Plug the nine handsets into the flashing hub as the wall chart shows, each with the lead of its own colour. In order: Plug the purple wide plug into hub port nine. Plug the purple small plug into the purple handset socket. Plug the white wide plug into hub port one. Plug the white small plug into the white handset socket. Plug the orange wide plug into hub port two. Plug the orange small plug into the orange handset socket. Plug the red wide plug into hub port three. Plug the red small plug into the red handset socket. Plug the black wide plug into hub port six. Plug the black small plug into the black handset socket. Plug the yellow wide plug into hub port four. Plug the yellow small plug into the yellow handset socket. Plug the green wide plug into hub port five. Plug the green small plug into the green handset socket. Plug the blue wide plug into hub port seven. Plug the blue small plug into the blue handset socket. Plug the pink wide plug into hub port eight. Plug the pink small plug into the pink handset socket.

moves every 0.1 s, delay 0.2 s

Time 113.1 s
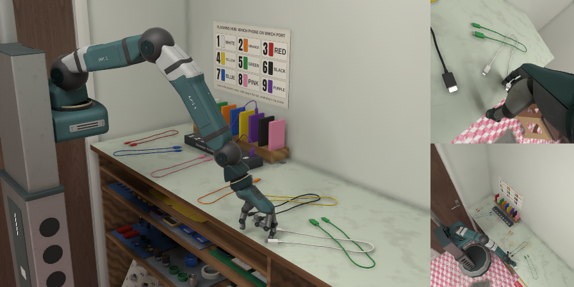C519 R528684588488599506588514455048t516504624i515590625m507544574e460558619

R500483503501502499500t500501498i500497495
R499484500502507496500t501508492i501488482
R498491496502511492500t500512483
R497498493503513490500i501491488
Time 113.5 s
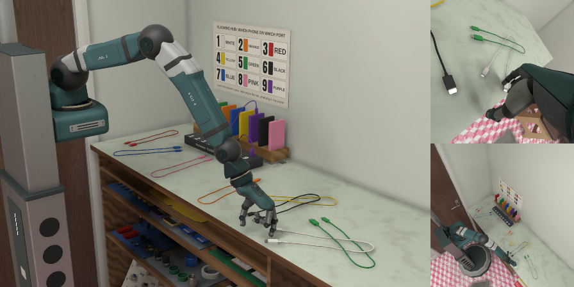C519 R528680588488599507588513454047t516504624i515589624m507544574e459555620

R498500493504514490500t500509489i501491497
R498501493504514490500t500509496i501489500
R497501492504514489500t501510499i500495500
R497502492504513489500t500503500i500496500
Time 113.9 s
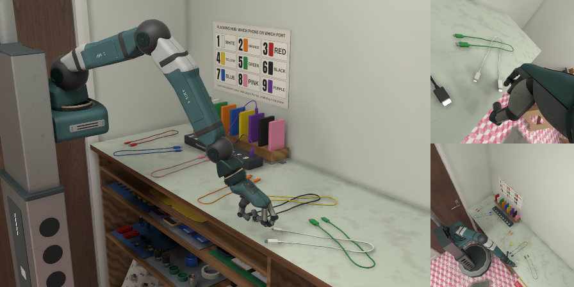C519 R528678586503599512579505439028t516517608i516575608m507544574e457552618

R497502492504513489500i500498500
R497502492505513489500t500499500
R498502492505513489500t500503500
R498502492505512488500t501504500
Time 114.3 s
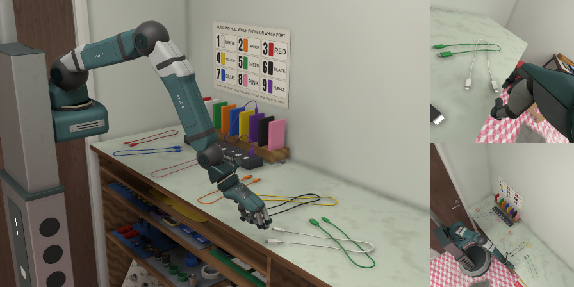C519 R528679582524596516563497422017t516523607i517567608m507544574e457554616

R497502493505512488500t500501499i500498499m500500499
R497501493505512488500t501502500i500500499m499500500
R498501492505511487500t500501499i500498499m500500499
R498502492505511487500t501504499i501496499m500500497
